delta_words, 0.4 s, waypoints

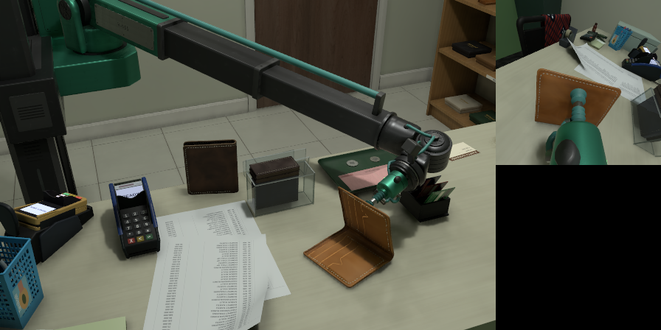R 196 599 801, -76 26 -59, -63 -48 60, 0. Camera 696, -2 53 85, 100 3 0

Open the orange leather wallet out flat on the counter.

R away 1 tipaway 0 open 40
